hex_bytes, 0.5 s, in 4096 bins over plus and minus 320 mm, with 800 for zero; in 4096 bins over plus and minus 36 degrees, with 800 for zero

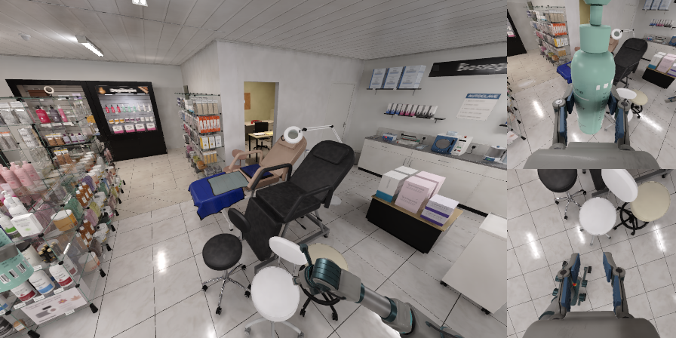R 189 677 417, -11 88 46, 97 0 23, 40. L -492 275 225, 22 17 96, 97 1 -22, 50. Base. Head 0 25. Camera 1892, 0 43 91, 100 0 0

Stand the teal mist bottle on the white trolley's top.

8008008008008008009608008008018008008009385BF4FB68F800800
